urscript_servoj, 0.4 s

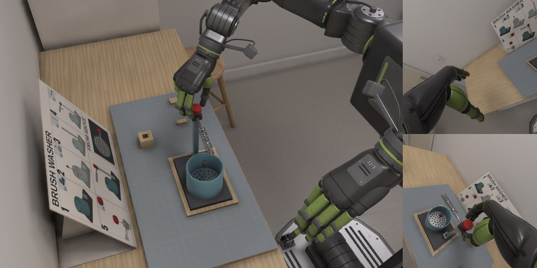R joints 94 67 -83 113 81 -63 23, 489 -247 259, 2 1 -100, 90 44 2, 35, tips 15 22 124, 23 72 126, 6 72 125, -10 40 62, -22 40 58. L joints 114 54 -75 119 86 -98 64, 422 197 401, 0 0 -100, -100 0 0, 96, tips 15 12 123, 21 -106 124, 4 -106 125, -13 -107 122, -28 -104 102. Torso joints 455. Camera 768 460 1010, -26 -61 -75, -93 38 0
servoj([1.6431, 1.1682, -1.4567, 1.9706, 1.4178, -1.1008, 0.4022]) # right
rq_move(161) # right
set_thumb([0.015, 0.022, 0.124]) # right
set_index([0.023, 0.072, 0.126]) # right
set_middle([0.006, 0.072, 0.125]) # right
set_ring([-0.010, 0.040, 0.062]) # right
set_little([-0.022, 0.040, 0.058]) # right
servoj([1.9885, 0.9458, -1.3060, 2.0843, 1.4937, -1.7047, 1.1161]) # left
rq_move(0) # left
set_thumb([0.015, 0.012, 0.123]) # left
set_index([0.021, -0.106, 0.124]) # left
set_middle([0.004, -0.106, 0.125]) # left
set_ring([-0.013, -0.107, 0.122]) # left
set_little([-0.028, -0.104, 0.102]) # left
set_torso([0.455])

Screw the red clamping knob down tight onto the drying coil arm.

servoj([1.5498, 1.0842, -1.3498, 1.6495, 1.9616, -1.2160, -0.6254]) # right
rq_move(163) # right
set_index([0.023, 0.071, 0.126]) # right
set_middle([0.007, 0.072, 0.125]) # right
set_ring([-0.010, 0.039, 0.065]) # right
set_little([-0.021, 0.039, 0.060]) # right
